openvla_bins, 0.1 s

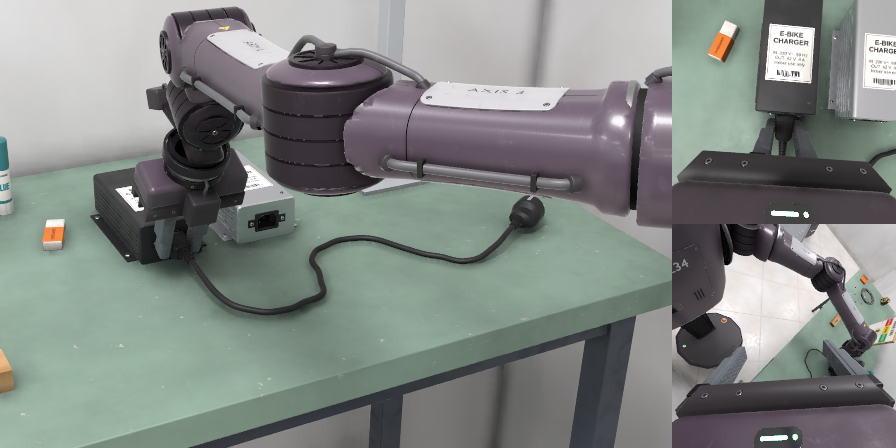R 292 -269 966, -48 87 -12, -87 -49 -2, 110. L -177 21 1256, -23 66 71, 88 -18 45, 25. Camera 600, 3 -90 -43

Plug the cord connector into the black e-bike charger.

128 128 128 128 128 128 255 128 128 128 128 128 128 122
